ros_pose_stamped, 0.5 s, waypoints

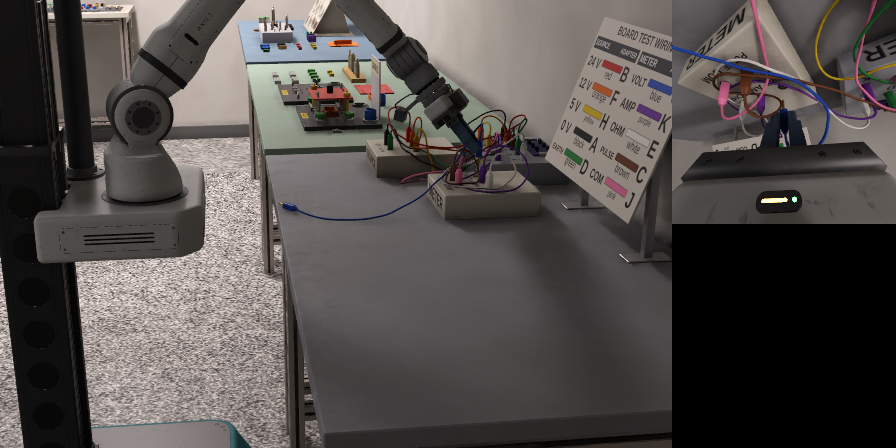R 718 39 112, 58 -30 -76, 45 89 -1, 11. Base. Camera 218 -1826 590, 11 94 -32, 99 -12 -1
pose: {position: {x: 0.7176, y: 0.0390, z: 0.1122}, orientation: {x: 0.216, y: 0.912, z: -0.084, w: 0.338}}
gripper: {position: 0.0114}
base: {forward: 0.0000, left: 0.0000, turn_left: 0.000}

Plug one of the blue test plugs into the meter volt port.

pose: {position: {x: 0.7179, y: 0.0398, z: 0.1024}, orientation: {x: 0.215, y: 0.912, z: -0.083, w: 0.339}}
gripper: {position: 0.0004}
